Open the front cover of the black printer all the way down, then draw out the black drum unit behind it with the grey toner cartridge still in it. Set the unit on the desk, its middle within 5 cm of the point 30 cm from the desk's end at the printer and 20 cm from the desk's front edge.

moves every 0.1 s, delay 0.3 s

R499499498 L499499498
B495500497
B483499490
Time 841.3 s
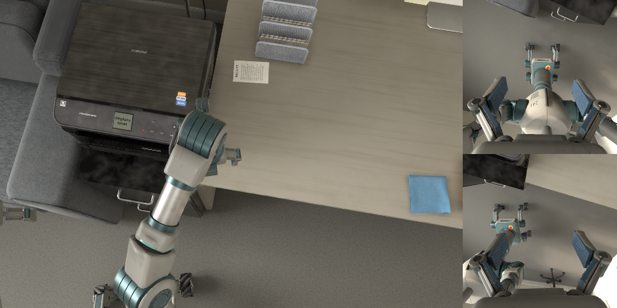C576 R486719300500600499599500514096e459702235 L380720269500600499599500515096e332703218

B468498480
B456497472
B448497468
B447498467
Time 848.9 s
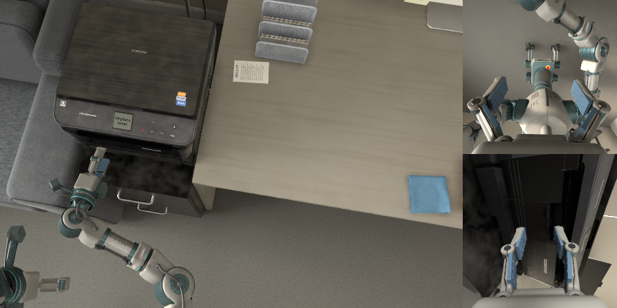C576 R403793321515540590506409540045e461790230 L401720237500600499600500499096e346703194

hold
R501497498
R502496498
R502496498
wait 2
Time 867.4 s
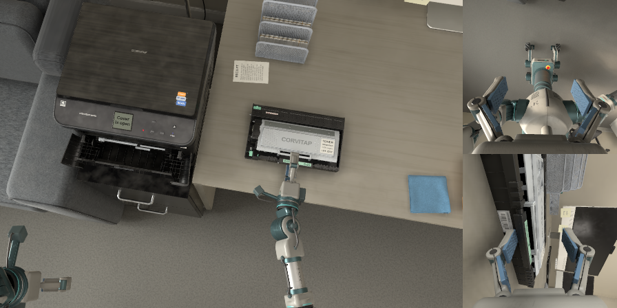C576 R545808324515521597503402521072e543790191 L402720237499600499600501499096e346703194

R498498490
R496496480500500500524
R495491469
R493485462
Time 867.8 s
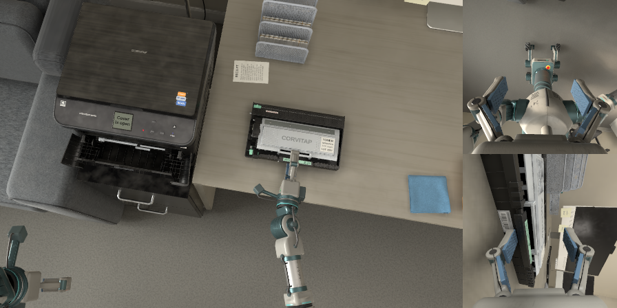C576 R545808324515521597503402521072e542790192 L402720237499600499600501499096e346703194

R492478460
R492473461
R492472462
R493473465
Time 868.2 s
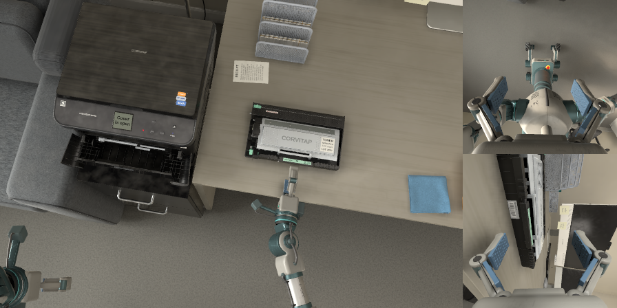C576 R543804311515521597503402521096e548788181 L402720237499600499600501499096e346703194

R494479473
R496485481
R498491490
hold
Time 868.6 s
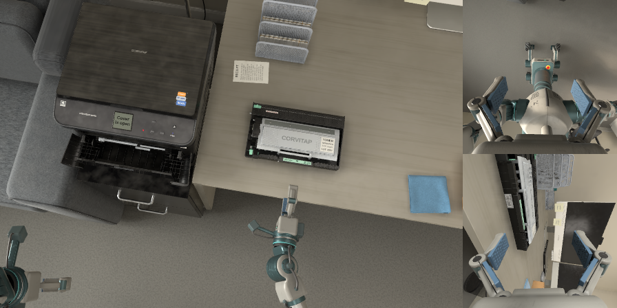C576 R541793295516521597503402521096e554781166 L402720237499600499600501499096e346703194

hold
hold
hold
hold
R498497499
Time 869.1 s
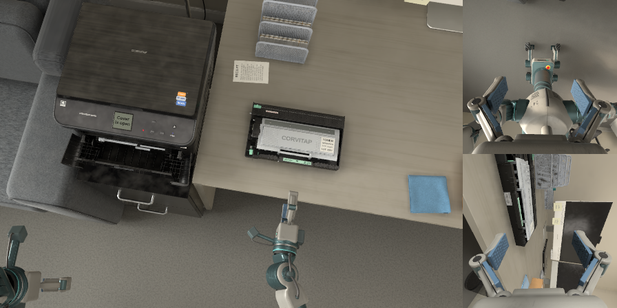C576 R540791292515521597503402521096e555779162 L402720237499600499600501499096e346703194

hold
R498497499
hold
hold
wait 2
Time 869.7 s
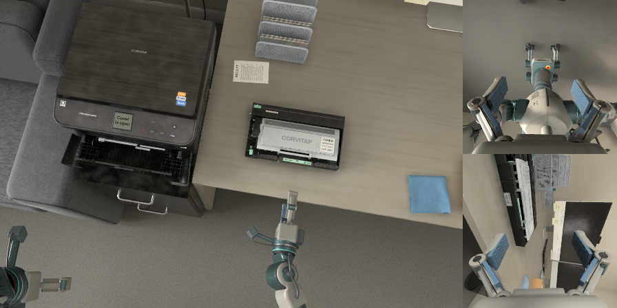C576 R540791292515521597503402521096e555779162 L402720237499600499600501499096e346703194

hold
hold
hold
hold
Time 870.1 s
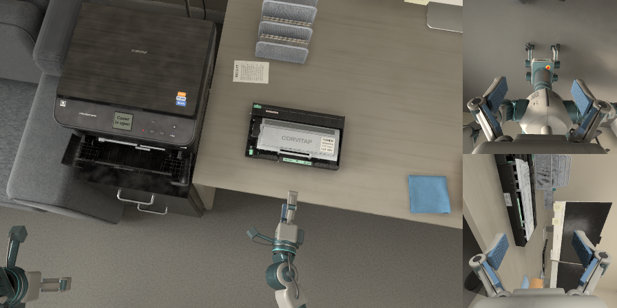C576 R540791292515521597503402521096e555779162 L402720237499600499600501499096e346703194

hold
hold
hold
hold
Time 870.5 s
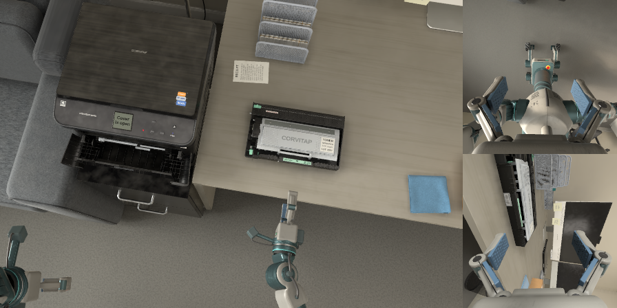C576 R540791292515521597503402521096e555779162 L402720237499600499600501499096e346703194

done
